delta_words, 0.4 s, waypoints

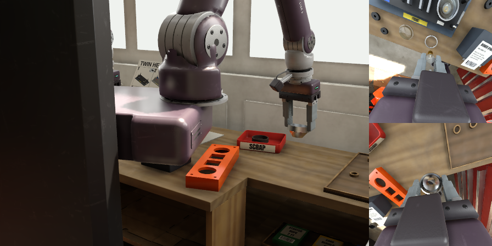R 310 303 1060, 10 99 10, 72 0 -69, 57. L -256 304 1264, 0 100 1, 91 0 -41, 24. Base. Camera 470, 0 27 96, 100 1 0

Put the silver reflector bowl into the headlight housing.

R left 3 up 1 away 1 tipaway 0 close 10 L left 3 down 1 away 1 tipaway 0 close 2 B513595479
